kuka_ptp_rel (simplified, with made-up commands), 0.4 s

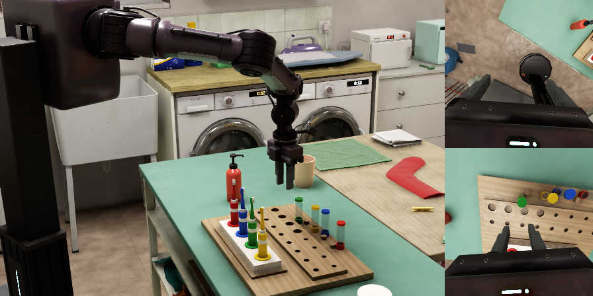R joints 78 51 -107 77 -63 -2 130, 503 -342 156, 0 0 -100, -22 -98 0, 36. L joints -1 135 22 124 -73 46 141, 369 299 535, 0 0 -100, 0 -100 0, 110. Torso joints 921. Base. Camera -718 -1385 809, 65 69 -32, 72 -69 -3

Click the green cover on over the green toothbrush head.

R: PTP_REL {A1 -2.87, A2 -8.28, A3 -1.03, A4 -16.84, A5 2.31, A6 5.38, A7 -8.10}
L: PTP_REL {A1 0.29, A2 -0.13, A3 -0.01, A4 0.25, A5 -0.11, A6 0.02, A7 0.08}
